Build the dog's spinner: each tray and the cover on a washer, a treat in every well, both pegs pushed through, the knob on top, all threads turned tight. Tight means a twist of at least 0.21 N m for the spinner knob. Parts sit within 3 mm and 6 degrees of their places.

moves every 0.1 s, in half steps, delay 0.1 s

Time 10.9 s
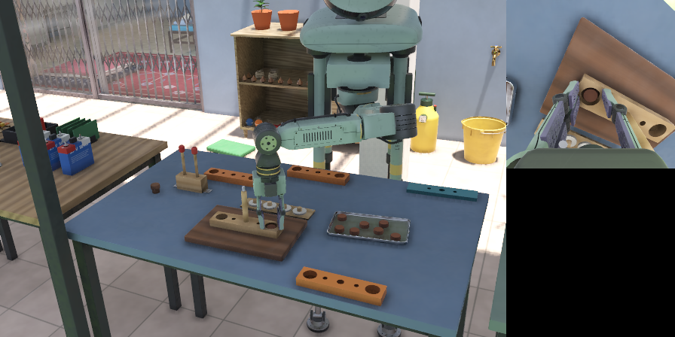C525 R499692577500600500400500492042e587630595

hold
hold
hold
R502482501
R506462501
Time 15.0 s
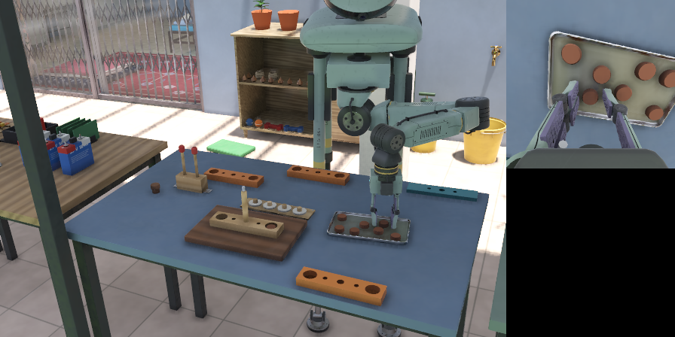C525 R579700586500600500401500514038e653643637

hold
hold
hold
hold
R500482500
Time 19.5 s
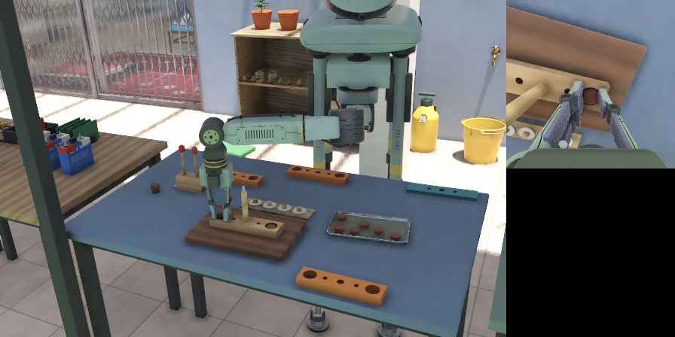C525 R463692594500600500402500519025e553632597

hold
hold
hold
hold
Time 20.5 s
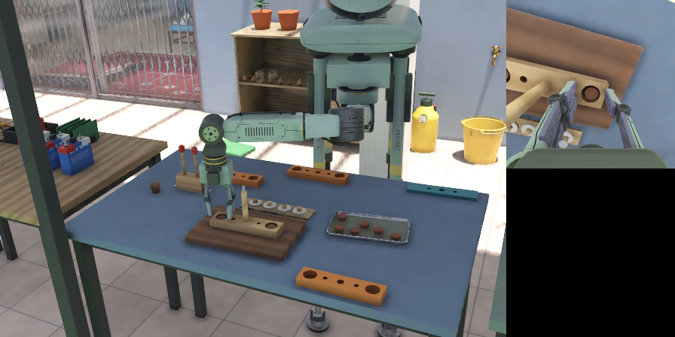C525 R463688594500600500402500519047e553630597

R505394503500504500500e499454518
R510390503500508500500e500452521
R521394507500516500500e508454518
R533408511498526499500
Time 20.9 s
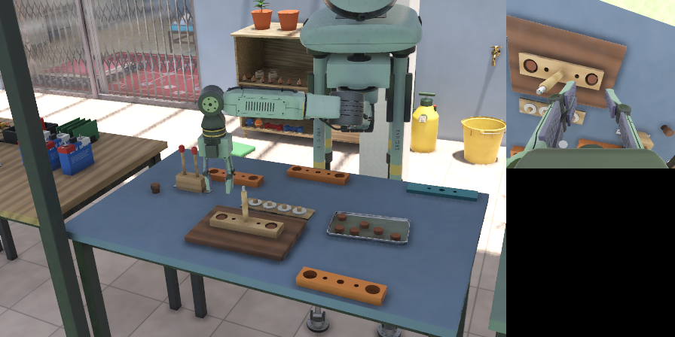C525 R464666594500600500402500522047e553620601

R541442513498532499500
R546476516501536498500
R549506515501538498500
R549524515501538498508
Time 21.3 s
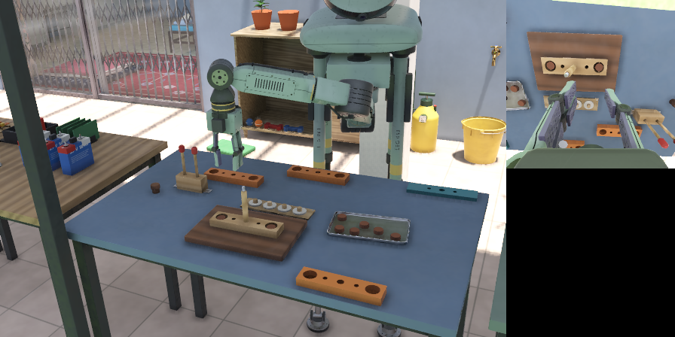C525 R472653597500600500410500543047e560615602

R548536517501538498500e551520485
R548540517501538498500e551522485
R548542517500540500500e553526486
R548542517502538501500e551530486
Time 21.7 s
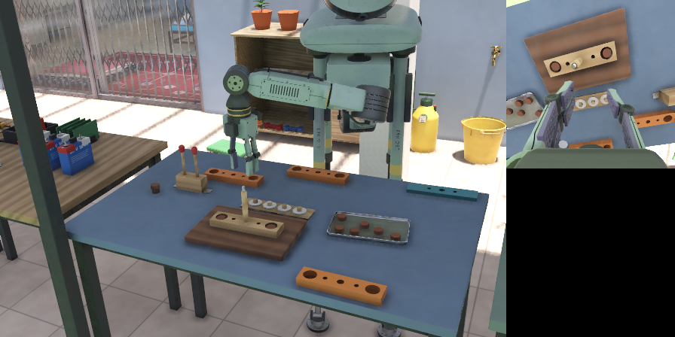C525 R483659600500600499426500567055e571619598

R548542517503538499500e547532489
R551542516501540498500
R551542516501538498500
R548540517501538498500
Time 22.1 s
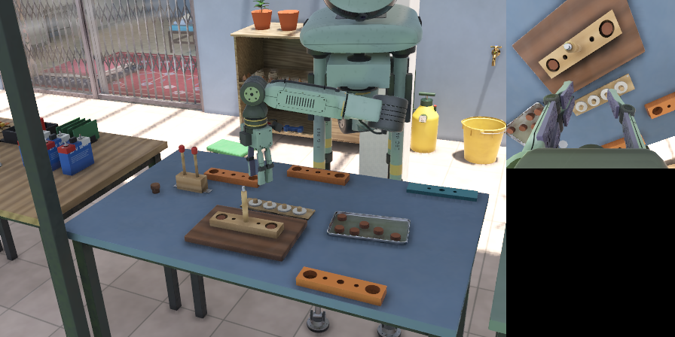C525 R493668604500600500448500586055e581626596

R548542517501538498500
R548542517500538500500
R549542515500538500500e547534501
R550542518501540498500e546532502
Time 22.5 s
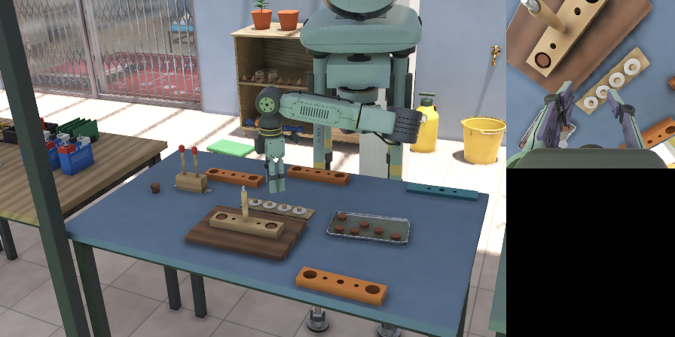C525 R503677607500600500474500597055e591634595

R548542517501538498500e546532504
R546540516501536498500
R546538516500536500500
R543534514500534500500
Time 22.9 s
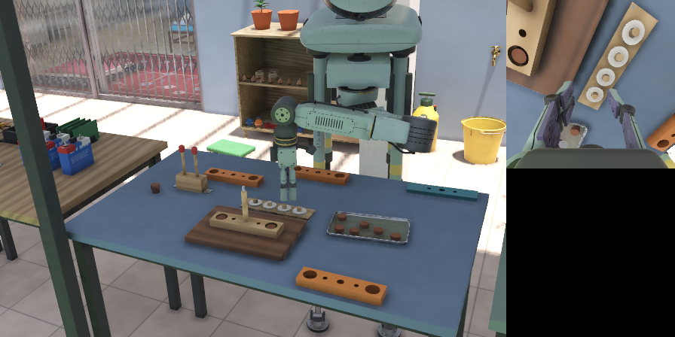C525 R514686611500600500502500600055e601641595

R531526510501524498500
R518516505501514498500
R509508505
R504502502500502500500
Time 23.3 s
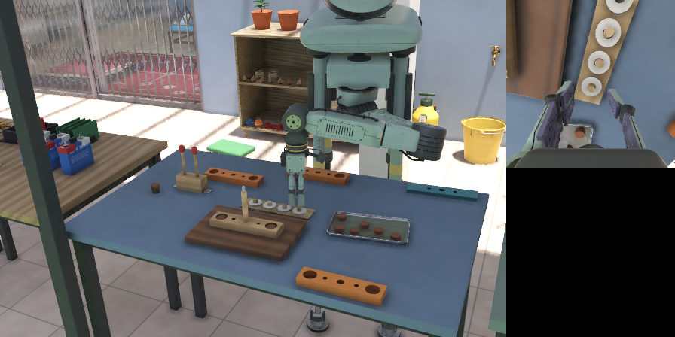C525 R520692613500600500521500598055e608647597

hold
hold
R500510500
R500522500
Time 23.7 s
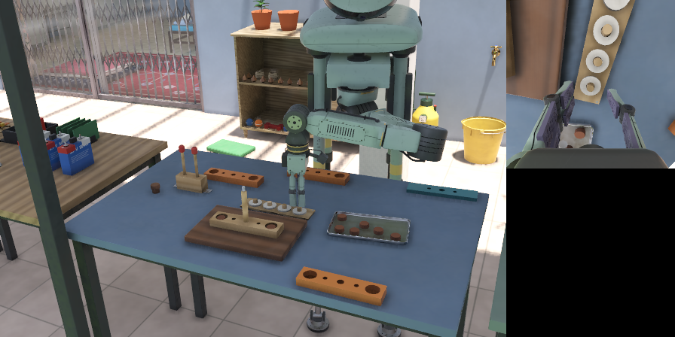C525 R521692613500600500522500598055e608647597

R500534500
R501538498
R501532498
R500520500
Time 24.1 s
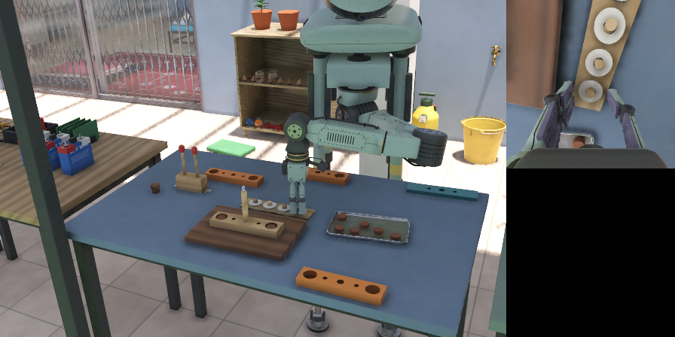C525 R521699613500600500522500598055e609651597

R500508500
R500502500
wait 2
R500500500500500500482
hold
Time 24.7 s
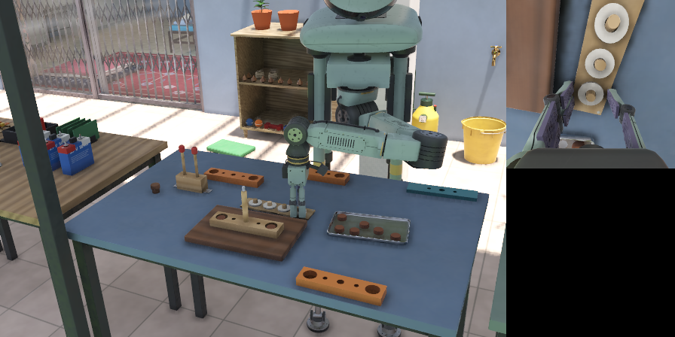C525 R521701613500600500522500598055e609653597

hold
hold
hold
hold
